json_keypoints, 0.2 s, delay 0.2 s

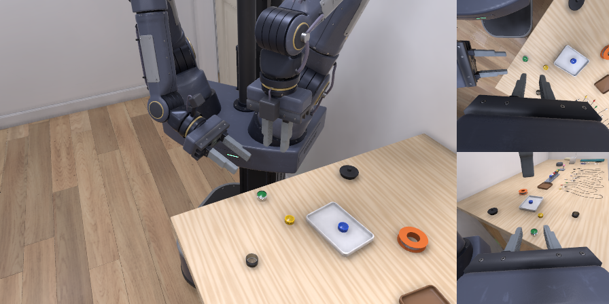R 309 152 85, 8 92 -38, 100 -8 0, 44. L 318 243 175, 0 0 -100, 8 100 0, 27. Camera 862 458 603, -68 -41 -61, -49 87 -4
{"right": {"points": [299.7, 41.2, 130.6, 277.2, 154.6, 85.2, 341.2, 149.1, 85.2]}, "left": {"points": [317.7, 243.2, 295.3, 319.7, 266.6, 175.3, 315.8, 219.8, 175.3]}}

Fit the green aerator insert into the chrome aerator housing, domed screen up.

{"done": true}
